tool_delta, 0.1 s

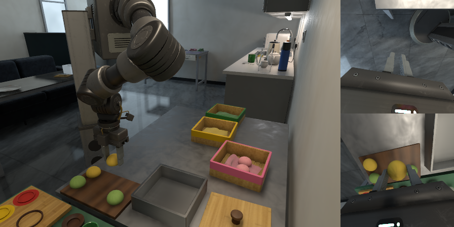R -200 429 639, 0 100 0, 89 0 -45, 49. L -128 327 1483, -1 100 0, -65 -1 -76, 16. Base. Camera 548, 0 38 93, 100 1 0

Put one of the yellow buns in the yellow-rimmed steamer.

R547519496500500500499 L500500500 B500500500
